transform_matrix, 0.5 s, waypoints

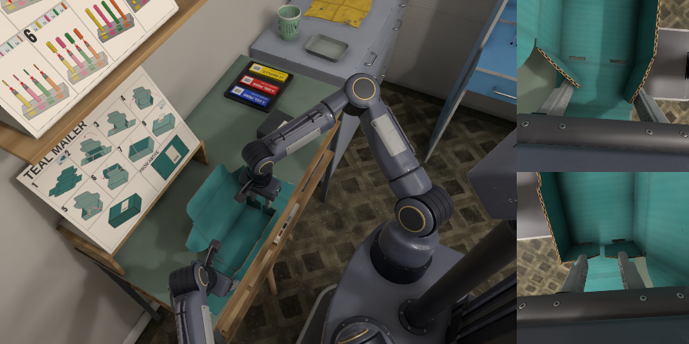R 477 -96 921, 1 -1 -100, 100 -2 1, 41. L 469 147 876, -1 -42 -91, -100 2 0, 79. Base. Camera 167 392 1928, 30 -47 -83, -87 -49 -4
right matrix: 0.023 1.000 0.008 0.477 1.000 -0.023 -0.009 -0.096 -0.009 0.008 -1.000 0.921; gripper: 0.041
left matrix: -0.017 -1.000 -0.009 0.469 -0.907 0.019 -0.421 0.147 0.421 0.001 -0.907 0.876; gripper: 0.079
base: 0.000 0.000 0.000

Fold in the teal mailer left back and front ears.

right matrix: 0.025 1.000 0.000 0.476 1.000 -0.025 -0.002 -0.095 -0.002 0.000 -1.000 0.909; gripper: 0.043
left matrix: -0.041 -0.998 0.050 0.480 -0.907 0.016 -0.421 0.096 0.419 -0.063 -0.906 0.882; gripper: 0.073
base: 0.000 0.000 -0.001
